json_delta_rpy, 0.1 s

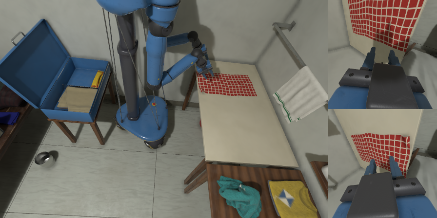R 459 -51 431, 62 7 -78, -78 -7 -62, 40. L 447 122 432, 62 -5 -78, -78 5 -62, 40. Base. Camera 80 -942 1215, 6 58 -81, 99 3 10

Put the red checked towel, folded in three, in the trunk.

{"right": {"position": {"x": 10.1, "y": 0.8, "z": -4.9}, "rotation": {"roll": -0.5, "pitch": 2.7, "yaw": -1.1}}, "left": {"position": {"x": 10.9, "y": 0.9, "z": -4.9}, "rotation": {"roll": 0.1, "pitch": 3.1, "yaw": 0.6}}}
